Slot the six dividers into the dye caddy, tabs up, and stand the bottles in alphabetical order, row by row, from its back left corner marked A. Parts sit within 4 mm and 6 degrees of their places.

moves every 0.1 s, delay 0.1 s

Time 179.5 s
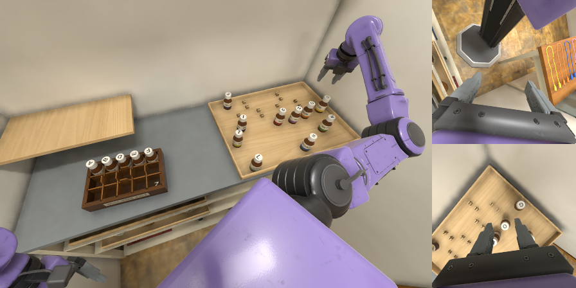C555 R618611409509595531595501470046e606584311 L433622230535586464482468407094e438504210 E456555

R545547518502495499500
R529545512
R516538506502499499500
R506526502
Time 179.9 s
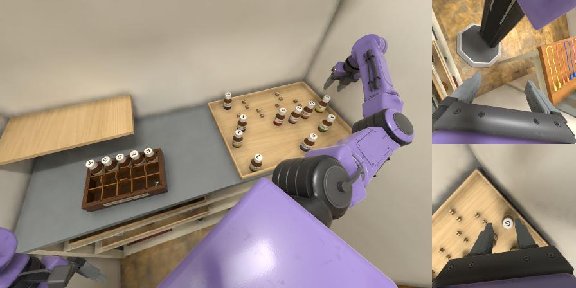C555 R632625414507594532597501475046e602583317 L433622230535586464482468407094e438504210 E456555

R502516501
hold
R500503500
hold
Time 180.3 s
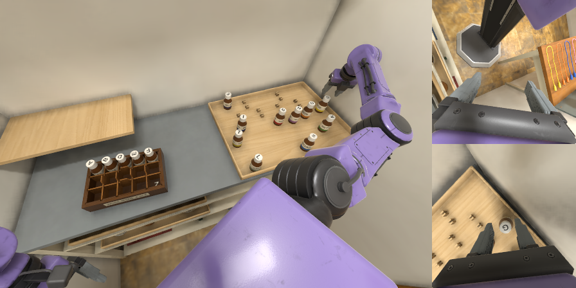C555 R634632415508594533597500476046e602584317 L433622230535586464482468407094e438504211 E456555

hold
hold
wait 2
R500508499
R501516498e500506499
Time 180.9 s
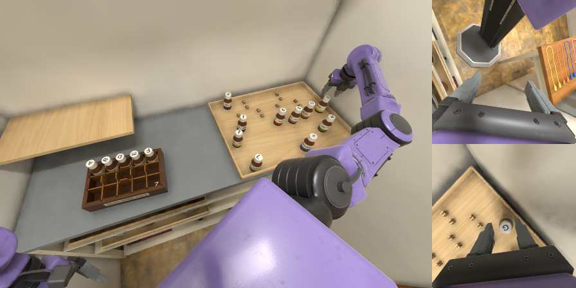C555 R634633415508594533597500476046e603585317 L433622230535586464482468407094e438504210 E456555

R501522498e499509498
R501523499
R500518499
R500513499
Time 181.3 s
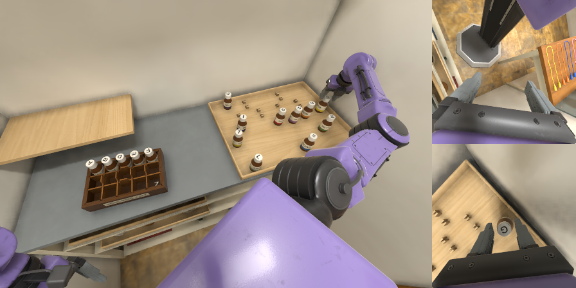C555 R634640414508594533597500475046e602587316 L433622230535586464482468407094e438504210 E456555

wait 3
R499500500500500500460
R499500500500500500460
R500500500500500500460
hold
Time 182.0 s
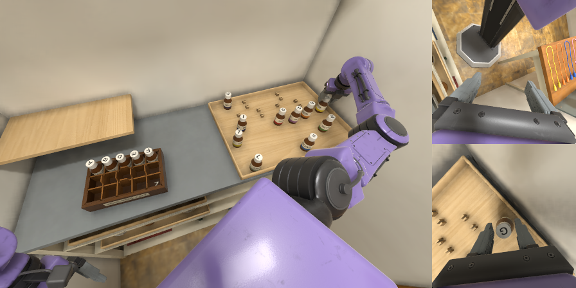C555 R634642414508594533597500475046e602587316 L433622230535586464482468407094e438504210 E456555

hold
hold
R500499500500500500472
hold
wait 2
